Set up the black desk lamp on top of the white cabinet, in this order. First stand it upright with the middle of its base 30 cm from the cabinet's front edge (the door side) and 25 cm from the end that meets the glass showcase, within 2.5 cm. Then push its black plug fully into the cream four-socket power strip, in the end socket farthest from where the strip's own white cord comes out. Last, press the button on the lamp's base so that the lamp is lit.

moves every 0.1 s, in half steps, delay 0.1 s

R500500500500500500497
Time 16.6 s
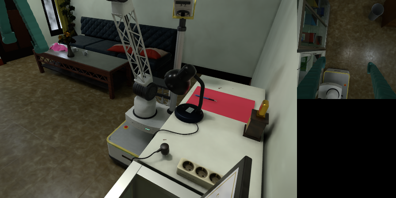C533 R383555417500600500413500550190e460505504

R517500502500496500500
R541502505500490500491
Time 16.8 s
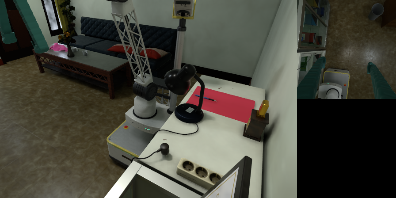C533 R384555417500600500413500549190e460505504

R569504508500486500500
R589508510500482500486
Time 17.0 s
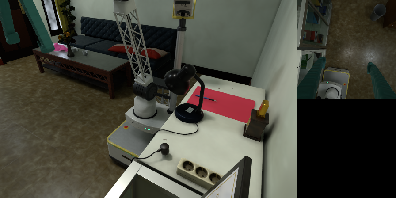C533 R389555418500600500411500546189e463504506

R600506511500478500500
R603506512497476500493
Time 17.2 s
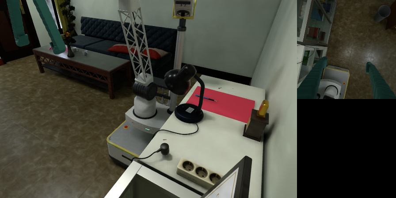C533 R399556419499600501408499539176e469502511

R603508512497476497500
R601506513497478497494
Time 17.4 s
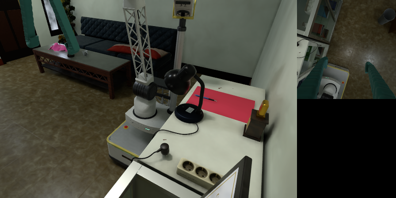C533 R410557420499600500405498530171e477500517

R603508512499478496500
R604506513499476496494
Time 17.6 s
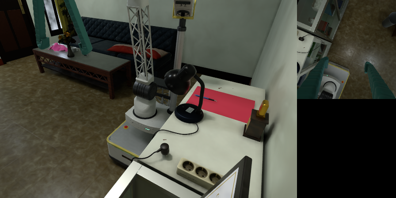C533 R424558422498600500402498520166e486498526

R601508510499476496500
R603506512499478496494
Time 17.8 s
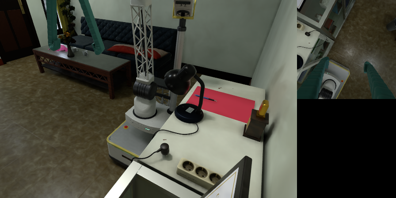C533 R435559423498600500401498511160e490497532

R603508512499478496500
R603508512499478496494
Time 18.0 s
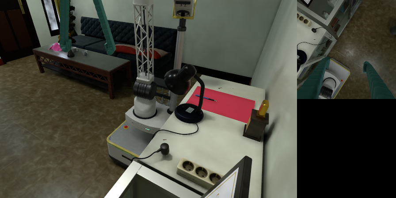C533 R444560424498600501400498505155e492497534

R603508512498478494500
R603508512499476493494
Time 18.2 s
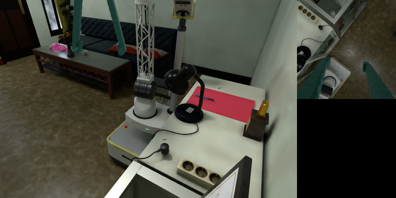C533 R458561426497600500400497494150e496496542

R603506512499476493500
R604508510499478493493
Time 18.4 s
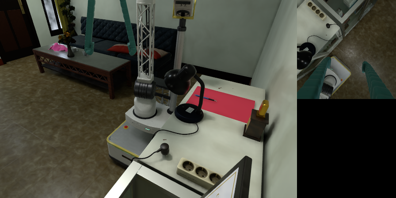C533 R469562427497600500401497485144e497496546

R604508513499478493500
R604508510501476494494
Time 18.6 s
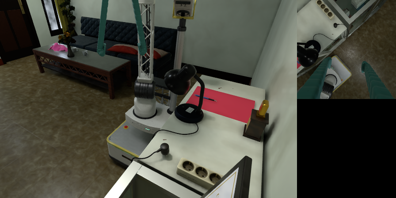C533 R477563428497600500402497479138e497496548

R604508510501476494500
R604508510499478493494
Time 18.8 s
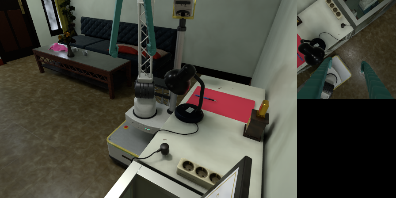C533 R489564429497600500405497470134e497496551

R603508512501478492500
R603508512501478492493
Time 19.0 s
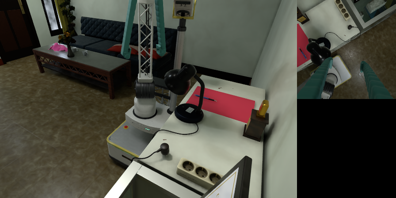C533 R503565431497600500408497460128e496496554

R603508509501478492500
R604508510501476492494
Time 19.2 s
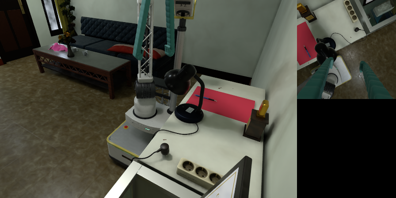C533 R511565432497600500411497454122e496496554

R606510509501476492500
R604508510502478493495
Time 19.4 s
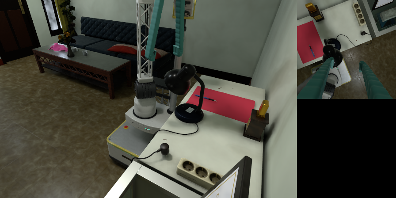C533 R525567434497600499417497444117e495496553

R601508510502478493500
R599508510502478493497
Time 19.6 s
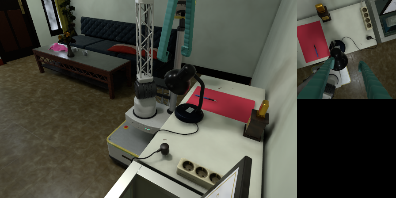C533 R536568435497600499422497438112e495496551

R580506509501482492500
R559504506501488492500
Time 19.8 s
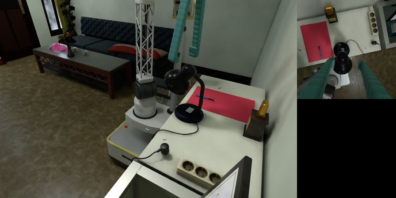C533 R545568436497600499427497432110e495496549

R534500503502492493500
R514500499
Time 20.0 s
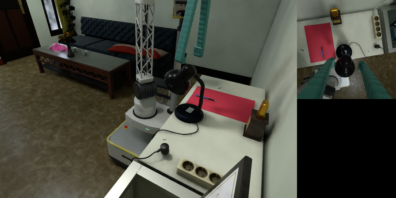C533 R549568437498600499429498430110e495496548

hold
hold
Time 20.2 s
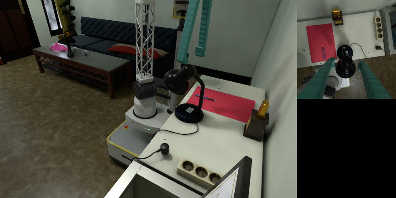C533 R550568436499600500429499429110e496496548

R500504500500500497494
R498524501
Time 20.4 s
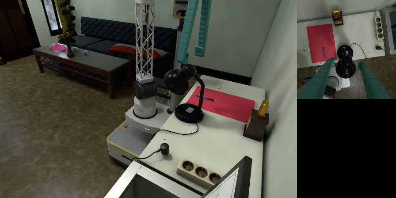C533 R549569436500600500429500429110e496496548

R496544501500498500483
R496558501
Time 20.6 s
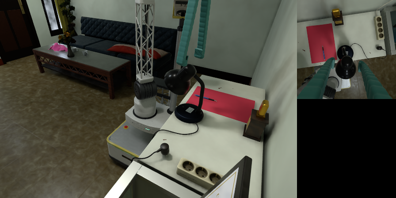C533 R549574436500600500430500429104e495496549

R497562500500500500482
R498554501
